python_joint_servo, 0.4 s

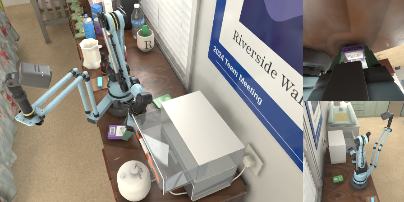R joints 31 7 159 -21 103 -59, 109 -152 30, -37 -18 -91, 42 -91 1, 63. Camera 536 -721 937, -32 62 -72, 90 44 -2
arm.servo_j([0.543, 0.115, 2.769, -0.362, 1.797, -1.022])
arm.gripper.move(0.063)

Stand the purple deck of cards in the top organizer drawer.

arm.servo_j([0.603, -0.370, 2.240, -0.354, 1.727, -0.962])
arm.gripper.move(0.051)
